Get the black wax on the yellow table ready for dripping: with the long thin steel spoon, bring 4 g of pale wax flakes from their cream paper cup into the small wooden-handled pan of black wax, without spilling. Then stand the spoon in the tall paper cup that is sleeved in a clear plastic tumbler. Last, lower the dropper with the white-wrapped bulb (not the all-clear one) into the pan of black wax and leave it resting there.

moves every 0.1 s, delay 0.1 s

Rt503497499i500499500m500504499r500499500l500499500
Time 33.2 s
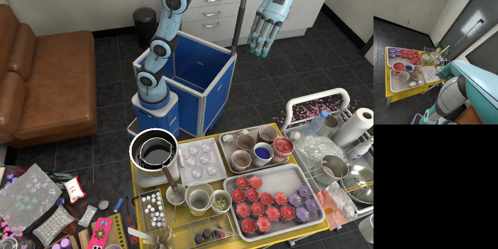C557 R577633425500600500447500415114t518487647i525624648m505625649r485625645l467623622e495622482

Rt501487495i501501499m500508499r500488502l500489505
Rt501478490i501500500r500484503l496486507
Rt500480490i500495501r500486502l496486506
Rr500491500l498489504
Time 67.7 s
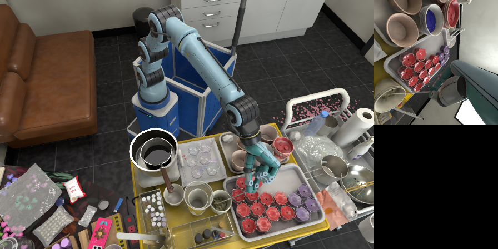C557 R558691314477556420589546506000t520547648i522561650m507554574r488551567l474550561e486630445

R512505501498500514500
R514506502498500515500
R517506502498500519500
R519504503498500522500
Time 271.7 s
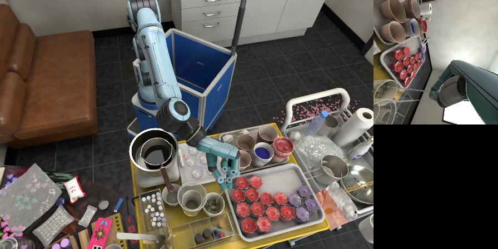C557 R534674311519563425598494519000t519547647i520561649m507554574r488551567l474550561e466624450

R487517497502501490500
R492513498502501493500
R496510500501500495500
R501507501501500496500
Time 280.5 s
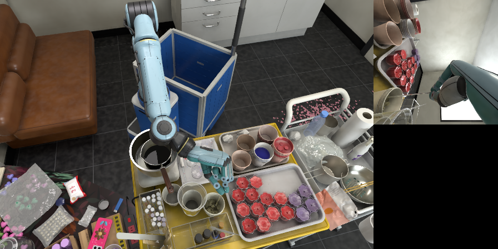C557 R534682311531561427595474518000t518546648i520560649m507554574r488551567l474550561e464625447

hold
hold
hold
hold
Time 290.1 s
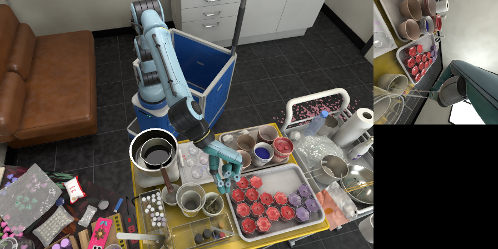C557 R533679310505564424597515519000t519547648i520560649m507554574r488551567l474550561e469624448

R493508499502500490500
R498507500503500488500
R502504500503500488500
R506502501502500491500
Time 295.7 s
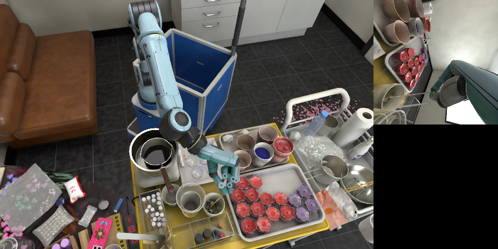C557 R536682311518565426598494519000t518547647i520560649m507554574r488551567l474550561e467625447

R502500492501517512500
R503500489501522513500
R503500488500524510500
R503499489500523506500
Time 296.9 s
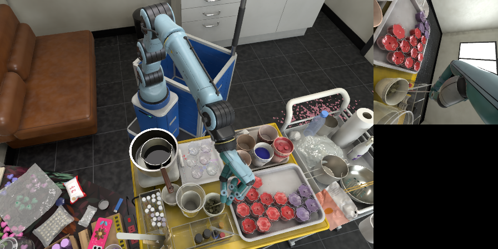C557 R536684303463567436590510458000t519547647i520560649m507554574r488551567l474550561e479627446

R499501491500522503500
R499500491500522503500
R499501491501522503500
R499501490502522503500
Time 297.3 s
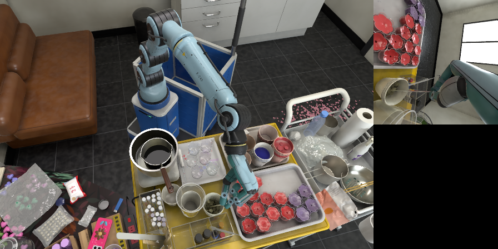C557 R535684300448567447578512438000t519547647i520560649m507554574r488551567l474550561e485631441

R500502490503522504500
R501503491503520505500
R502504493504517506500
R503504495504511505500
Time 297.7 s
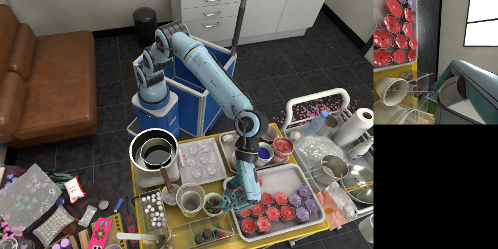C557 R534685298435566463561517422000t519547647i520560649m507554574r488551567l474550561e493638432

R505504497504505504500
R506504499504499504500
R507503500504496504500
R507503500503495503500
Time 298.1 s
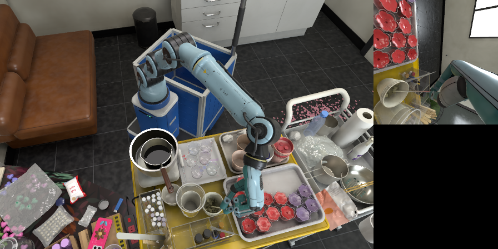C557 R535686297429564472553523418000t519547647i520560649m507554574r488551567l474550561e498644427

R507504500503494503500
R506503501503494503500
R507503501503494503500
R507503501503494503500t504517494i502487495
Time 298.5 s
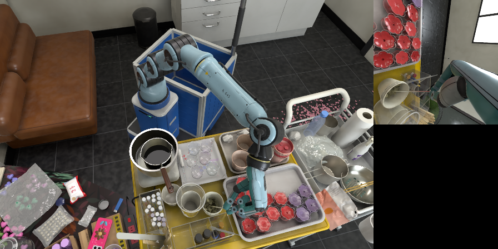C557 R537687297428563470557528423000t519547647i520560649m507554574r488551567l474550561e499646426

R507503501503494502500
R507502500503494502500
R506502500503494502500
R507503500503494503500
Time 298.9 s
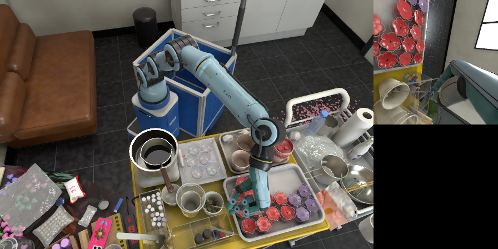C557 R540688297428562467561532428000t519546647i520560649m507554574r488551567l474550561e500646425

R507503501503494503500
R507503501503494503500
R507502502503493503500
R507502503503493503500
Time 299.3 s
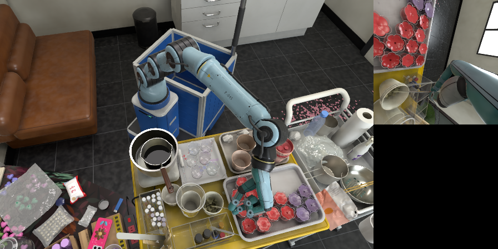C557 R542689297429560464565537433000t519546647i520559649m507554574r488551567l474550561e501647425

R507502503503493503500
R506503503502494503500
R507503503502494503500i502489496
R507503503502494503500
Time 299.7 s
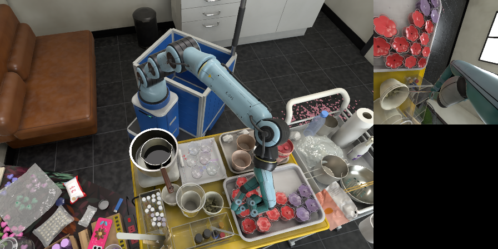C557 R544689297429559461568541440000t519546647i520559649m507554574r488551567l474550561e502647425

R507502503502494503500
R506502503503494503500
R506502503503494503500
R506502503502494503500
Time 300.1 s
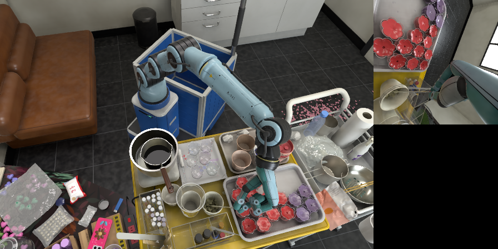C557 R546690298430557457571545445000t520546647i521560649m507554574r488551567l474550561e502648425

R506503504502493504500
R506502504502493504500
R507502503502493503500
R507502503502494503500
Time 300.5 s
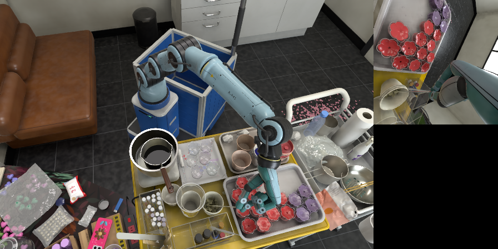C557 R549691299431556453572550452000t520546647i521560649m507554574r488551567l474550561e503647426

R507503503502494503500
R507503503503494504500
R506503503503494503500
R506502504502494503500
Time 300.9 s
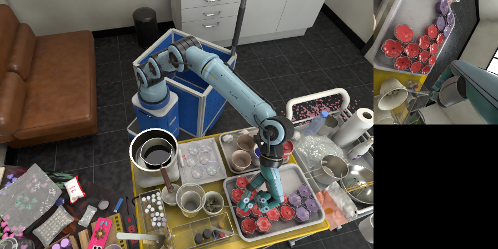C557 R551692300432554450574553458000t520546647i521560649m507554574r488551567l474550561e504648426

R506502504502493503500
R507502505502493504500
R506502506502493504500
R506502507502493505500
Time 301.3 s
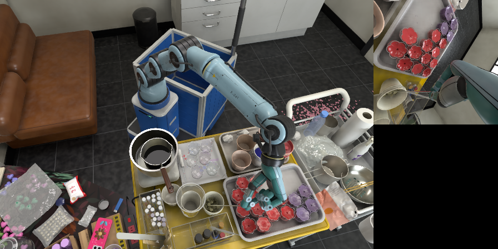C557 R553693301434553446574557465000t520546647i521560649m507554574r488551567l474550561e504648426

R506502507501492505500
R506502507501492505500
R505502507501492505500
R505501508502492504500
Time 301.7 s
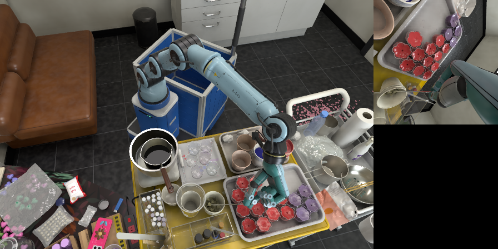C557 R555693303436550441574562473000t520546647i521560649m507554574r488551567l474550561e504647428

R506501508502492504500
R506501508502492505500
R506503508501492506500
R507505509501491507500
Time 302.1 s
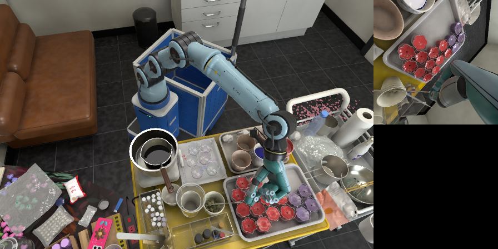C557 R557694305439548437573566480000t520546647i521560649m507554574r488551567l474550561e504645430

R509506510501490509500
R511508512501489512500
R511510513501488515500
R512509515501488516500t502518494
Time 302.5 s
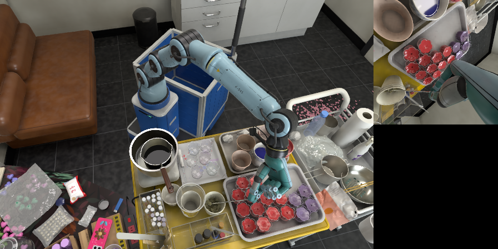C557 R560695308442543431567573489000t520546647i521560649m507554574r488551567l474550561e505645432

R512505516501487516500
R509496518500485513500
R507487519500484510500
R504485515500487506500
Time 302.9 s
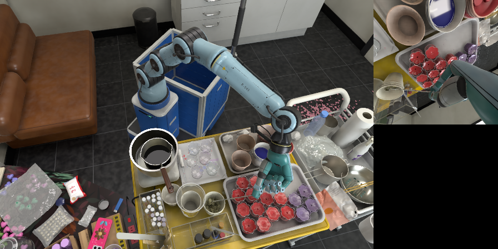C557 R564697312446534422555584499000t520546648i521560649m507554574r488551567l474550561e508644435

R502490509
hold
hold
hold
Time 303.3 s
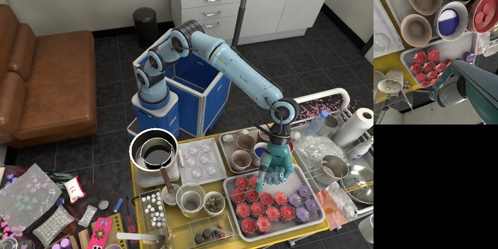C557 R565693316454531417550587504000t520546648i521560649m507554574r488551567l474550561e506640439

hold
hold
hold
R503481501504497503500
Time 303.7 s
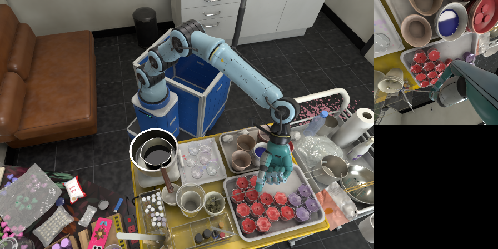C557 R565693316454531417550587505000t520546648i521560649m507554574r488551567l474550561e505640439

R505463504508495505500
R502452512511494506500
R496456522511494505500
R485464535509496504500
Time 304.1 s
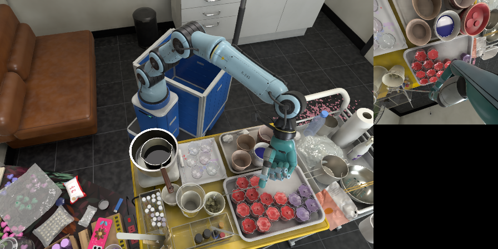C557 R566684317456534417546588512000t520546648i521560649m507554574r488551567l474550561e507641438

R476472546507497503500
R469478554506498502500
R466481558506499501500
R464483560505499501500
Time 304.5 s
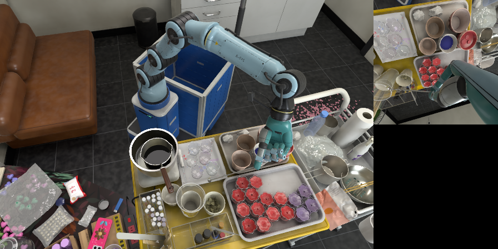C557 R560674330459540418542588522000t520546648i521560649m507554574r488551567l474550561e500634446

R463484559505500500500
R459485553505500500500
R454486543505500498500
R446488526504500497500
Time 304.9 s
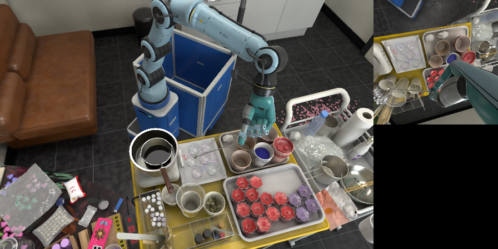C557 R549669349460543419541587526000t520546648i521560649m507554574r488551567l474550561e486623462

R439489511503500494500
R435489499502501491500
R434486493502502487500
R438480491500503480500
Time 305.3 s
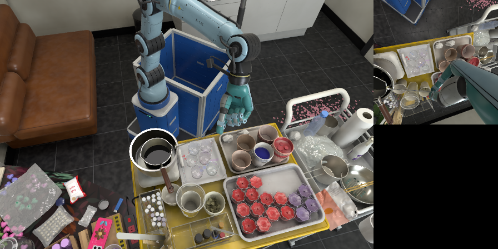C557 R530665355463548421546584530000t520546648i521560649m507554574r488551567l474550561e472618472

R443473491499505473500
R448468493497506466500
R450466494497508461500
R450467496496508459500
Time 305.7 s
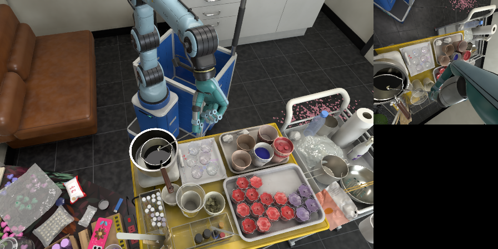C557 R512659352474557422568568527000t520546648i521560649m507554574r488551567l474550561e460615482

R448470497496509458500
R446475499495509458500
R444481500495509458500
R442489502495509458500
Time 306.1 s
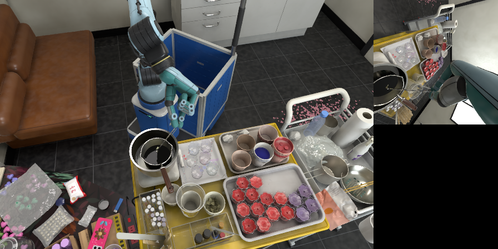C557 R496649351494562422594531518000t520546648i521560649m507554574r488551567l474550561e454614494

R441496503495509458500
R440503504495509457500
R440510505495509457500
R441518506495509458500e503498493
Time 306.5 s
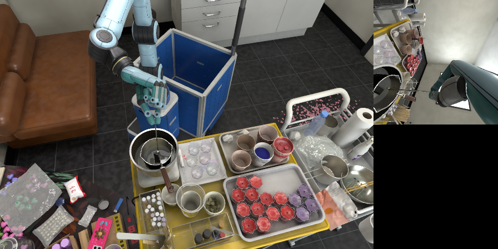C557 R479647352515556419598484508000t520546648i521560649m507554574r488551567l474550561e455615501

R445521507496509460500
R460518505497506471500
hold
hold
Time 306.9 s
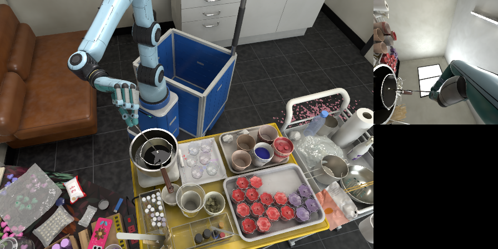C557 R461651354529543414583444501000t520546648i521560649m507554574r488551567l474550561e456615498

R499502500500501498500
hold
hold
hold
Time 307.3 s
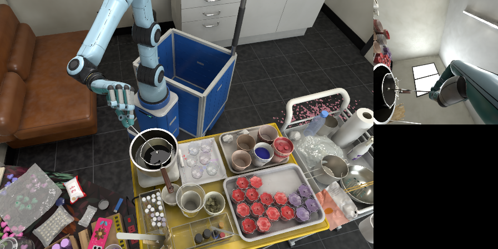C557 R459652354530540414579439500000t520546648i521560649m507554574r488551567l474550561e456615497

R524483497503500511500
R548467493505500522500
R568458491507501530500
R576461491507502532500
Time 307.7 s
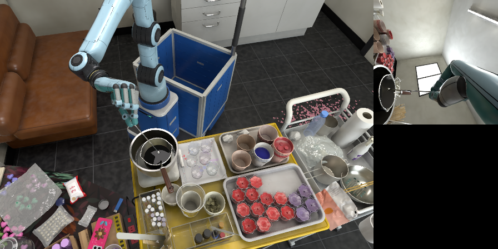C557 R465649353527545415585447499000t520546648i521560649m507554574r488551567l474550561e456615500

R581471491506502530500
R586481491504501527500t502518493
R588490489504501525500
R589496487503501523500
